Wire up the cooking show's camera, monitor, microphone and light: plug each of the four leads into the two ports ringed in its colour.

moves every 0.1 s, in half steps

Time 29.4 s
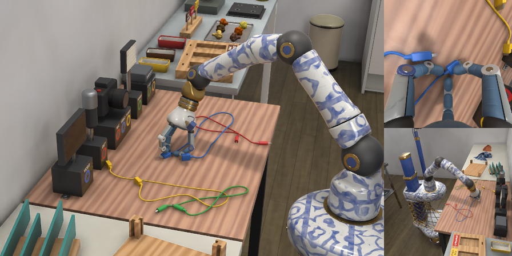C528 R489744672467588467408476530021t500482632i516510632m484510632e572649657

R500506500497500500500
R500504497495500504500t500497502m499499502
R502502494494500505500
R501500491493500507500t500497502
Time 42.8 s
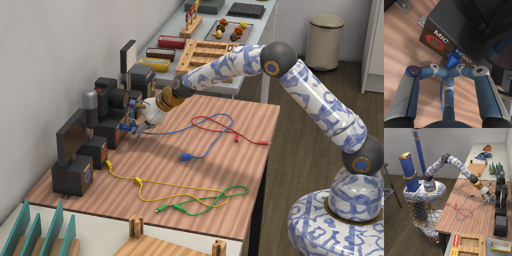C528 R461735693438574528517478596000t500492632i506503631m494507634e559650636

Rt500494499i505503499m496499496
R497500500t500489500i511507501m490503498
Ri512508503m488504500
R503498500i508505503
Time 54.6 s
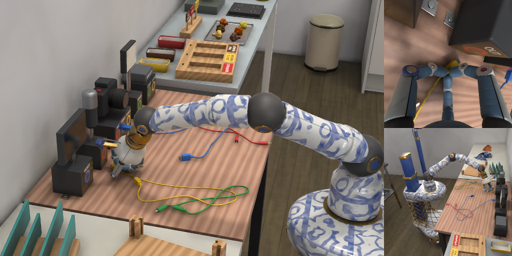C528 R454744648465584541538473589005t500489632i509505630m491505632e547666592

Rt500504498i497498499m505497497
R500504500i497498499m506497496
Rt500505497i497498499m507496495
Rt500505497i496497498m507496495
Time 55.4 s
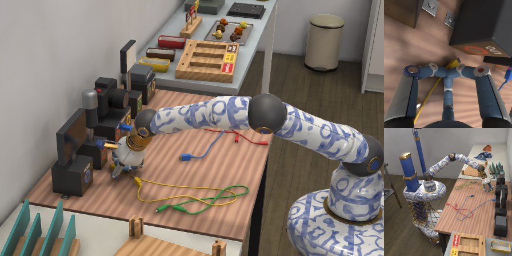C528 R454744648464583542538472588001t500490632i506503629m492505632e548666590

R500496500505500506500t500508495i493496495m511493491
Rt500509494i492496494m512492490
R500496503
R500496500t500510493i491495493m513491489
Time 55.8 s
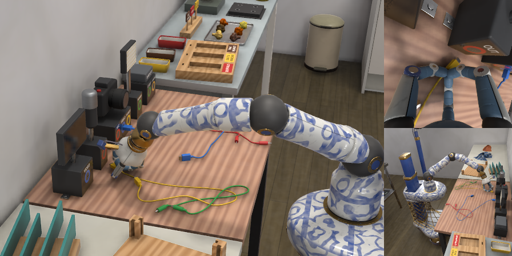C528 R454743648461581544539471587001t500491632i505503629m492506632e548666589

R500496500
Ri490494492m515490488
Rt500511492i489494491m515490487
Ri488493491m516489486
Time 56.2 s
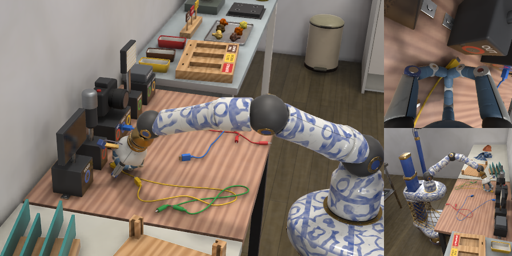C528 R454743648461581544539471587000t500491632i505503630m493506633e548666589

hold
hold
Rt500513491i488493490
hold
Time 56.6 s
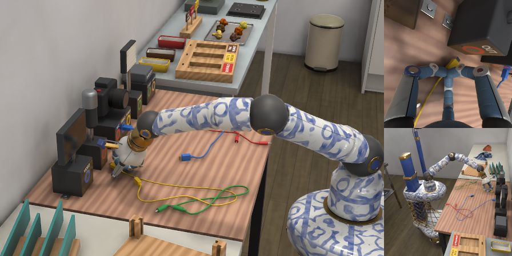C528 R454743648461581544539471587000t500491633i505503630m493505633e548666589

hold
hold
hold
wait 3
Ri487493489m517489485
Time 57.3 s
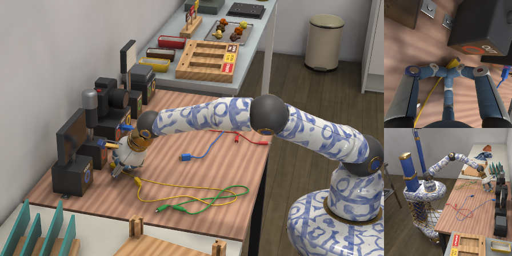C528 R454743648461581544539471587000t500491633i505503630m493506633e548666589

hold
hold
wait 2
Rt500513490
hold
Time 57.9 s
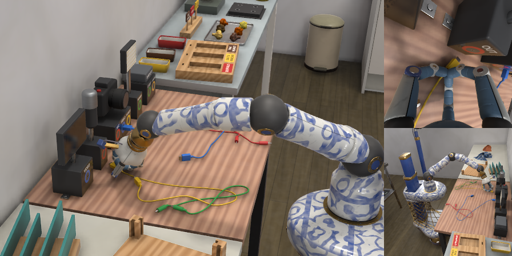C528 R454743648461581544539471587000t500491633i505503631m493506634e548666589

R500492500
R500482500
R502470504500498500500
R504460508500496500500
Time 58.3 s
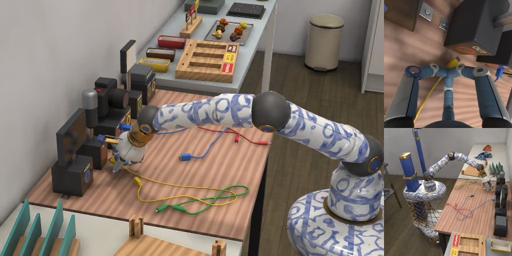C528 R454738648461581544538471588000t500491633i505503631m493506634e549664589

R510454524500492500500
R516456540500490500500
R523464561499486502500
R527474576498480503500
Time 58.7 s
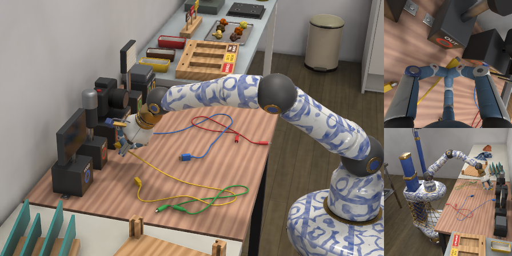C528 R457730658456581540530471591000t500491633i505503631m493506634e553655596

R532482583498478503500
R532490586498476503500
R532494586499474502500
R531494588499474502500
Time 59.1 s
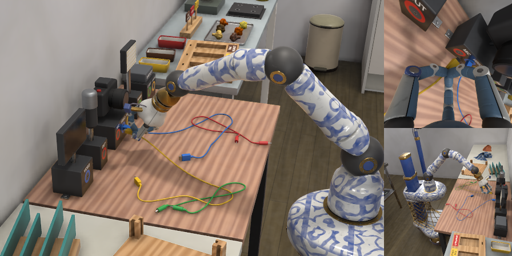C528 R464728676449580530513473595000t500491633i505503631m493506634e559646616

R532496586498476503500
R531496588498476503500
R524500583497480500500e520504583
R520506580497484500500e510516573
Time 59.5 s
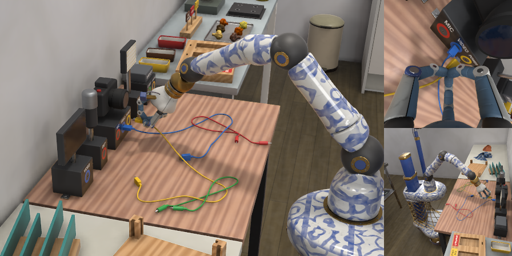C528 R470728694444580520499475597000t500491633i505503631m493506634e565644636

R508516565499488502500e501522557
R499522550499492502500
R488524531
R484524516
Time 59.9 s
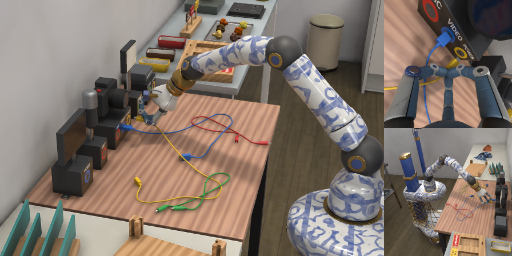C528 R469732704442580517494475597000t500491633i505503631m493506634e564649646

R487516505
hold
hold
R501500498
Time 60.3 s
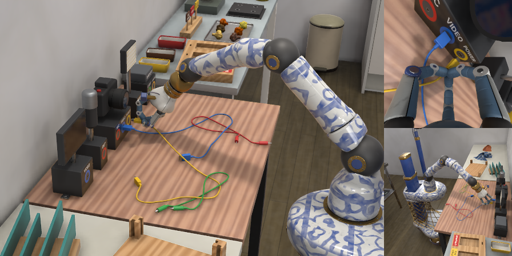C528 R468734704442580517494475597000t500491633i505503631m493506634e562651647

hold
R500500500
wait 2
R497502500t500514489i485492487m518488482
R492502501t500515488i484491486m519487481
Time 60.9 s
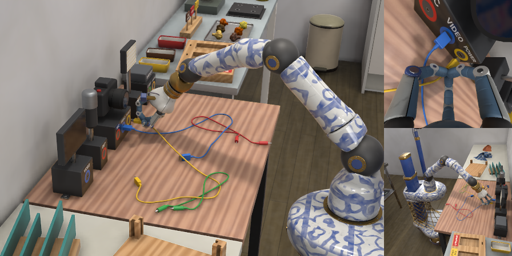C528 R467734704442580517494475597000t500491633i505503631m493506634e562651647

R490504503
R490502503502502501500
R490502503
R490502503
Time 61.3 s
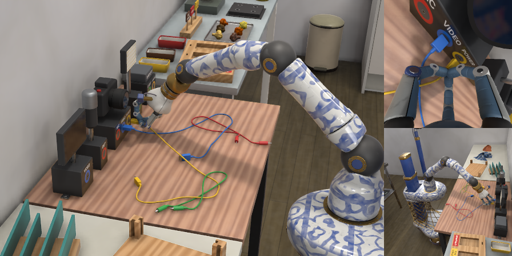C528 R465735705442579518495475597000t500491633i505503631m493506634e561653647

R490502503
R490500503m520487481
hold
R493500503
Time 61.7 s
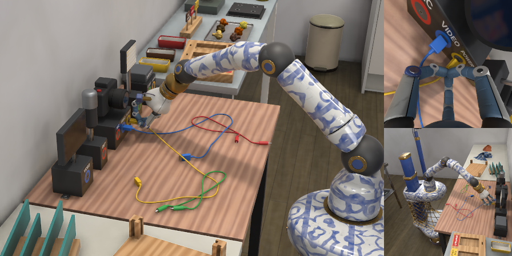C528 R464735705442579518495475597000t500491633i505503631m493506634e560654647

hold
hold
R492500501
R488500504
R485500504
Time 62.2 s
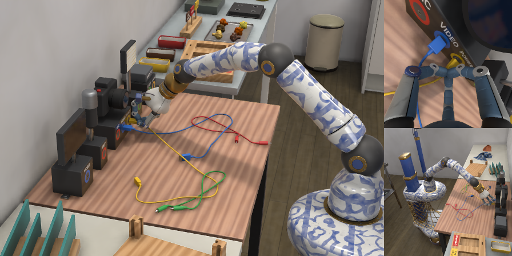C528 R463735706442579518495475597000t500491633i505503631m493506634e559655647

R485500504
R484502501
R484502501
hold
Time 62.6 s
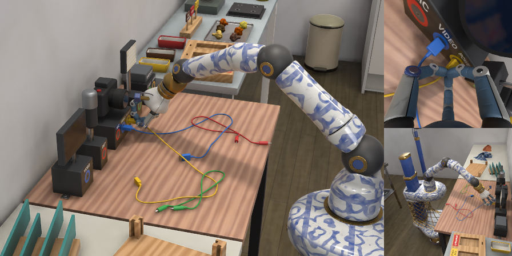C528 R463735706442580518495475597000t500491633i505502630m493505634e558656647

R485502504t500516488
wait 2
R492500501t500514489i486493488m518489483
R496500499t500505494i496498495m508495491
R496500499t500494499i507505501m496502497
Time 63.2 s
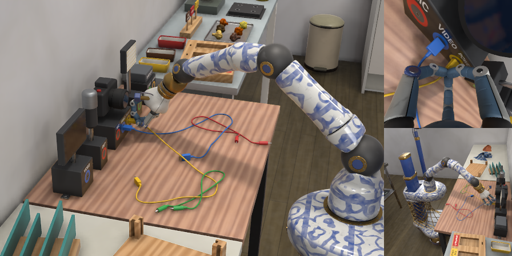C528 R463735706442579518495475597000t500490633i505502630m493505633e559655647

Rt500490500i511507502m491504499
R498498499i512508504m490504501
R503498500t500494501i509506503m493503501
R506496499t500498500
